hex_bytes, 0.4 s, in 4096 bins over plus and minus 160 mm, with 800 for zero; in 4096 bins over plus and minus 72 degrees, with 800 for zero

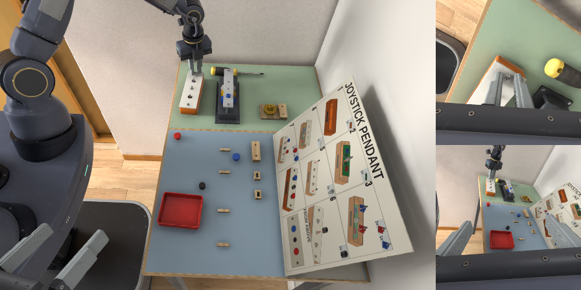R -208 402 118, 35 32 88, 89 -40 -21, 110. L -71 669 797, 1 100 0, 92 0 39, 16. Base. Camera 1524, 1 82 57, 100 -1 0

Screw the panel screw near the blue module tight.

8037FE8038008008000008017FF8057FE8052C7DB7800800800
